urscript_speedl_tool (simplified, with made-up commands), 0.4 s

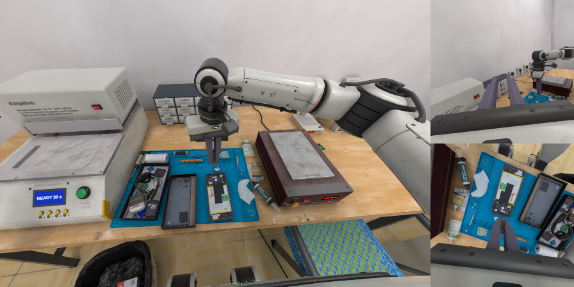R -6 373 294, 0 100 1, -96 0 -27, 9. L -370 125 195, 62 -1 79, 79 0 -62, 24. Base. Head -5 46. Camera 480, 0 72 70, 100 0 0

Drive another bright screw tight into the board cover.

right: speedl(in_tool([0.001, 0.000, 0.004, 0.00, 0.00, 0.00]), a=5)
right: rq_move(255)
left: speedl(in_tool([0.000, 0.000, 0.000, 0.00, 0.00, 0.00]), a=5)
left: rq_move(207)
set_base([0.000, 0.000, 0.000])
set_head([0.00, 0.00])
